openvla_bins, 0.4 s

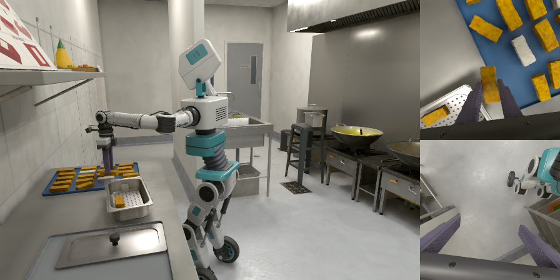R -13 -392 2201, 1 97 23, -42 22 -88, 128. L -486 144 1362, 0 97 23, -1 -23 97, 33. Base. Camera 555, -1 -97 -23

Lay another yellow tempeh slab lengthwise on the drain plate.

128 128 128 128 128 128 255 158 135 100 129 183 141 62 128 128 128
